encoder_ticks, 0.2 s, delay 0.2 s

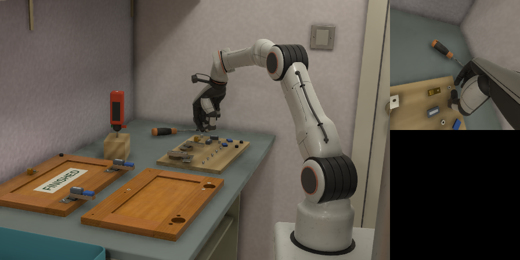R joints 61 35 68 -14 60 -20, 433 -622 832, -11 17 -98, 52 -83 -20, 5, tips 24 48 154, 25 86 157, 9 62 105, -14 57 94, -31 56 85. Torso joints 317. Camera 274 1383 1391, 10 -96 -26, -99 -11 3
2743,2452,2820,1884,2730,1819,5,24,48,154,25,86,157,9,62,105,-14,57,94,-31,56,85,317

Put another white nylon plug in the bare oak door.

2731,2452,2833,1883,2714,1837,4,24,48,154,25,86,157,8,61,106,-14,57,94,-30,56,85,317
